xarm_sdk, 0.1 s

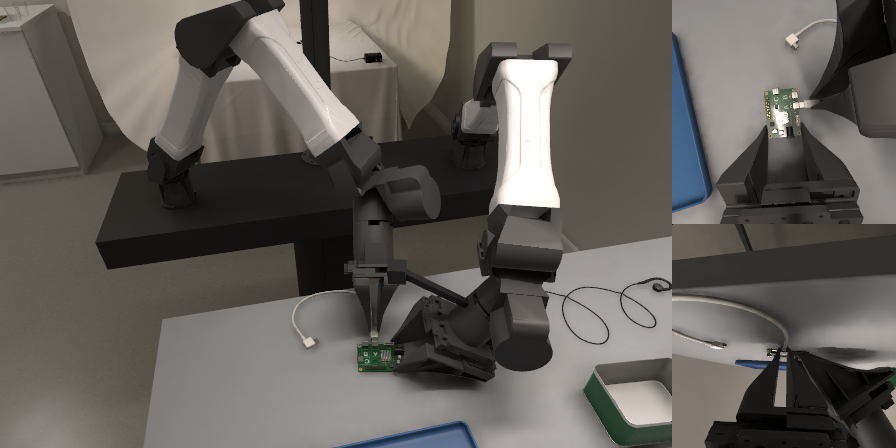R 407 -1 817, 70 -15 -70, 21 98 1, 10. L 461 21 815, -14 -48 -87, -97 23 3, 44. Camera 818 -128 1331, -78 14 -60, 20 98 -2
right.set_servo_cartesian([406.8, -1.4, 816.9, 179.5, 45.6, 167.5])
right.set_gripper_position(109)
left.set_servo_cartesian([461.2, 20.8, 814.7, 177.7, -29.9, -101.9])
left.set_gripper_position(497)

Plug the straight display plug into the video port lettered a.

right.set_servo_cartesian([407.2, -1.4, 816.8, 181.0, 45.9, 168.6])
right.set_gripper_position(0)
left.set_servo_cartesian([461.1, 20.8, 814.7, 177.7, -29.9, -101.9])
left.set_gripper_position(384)
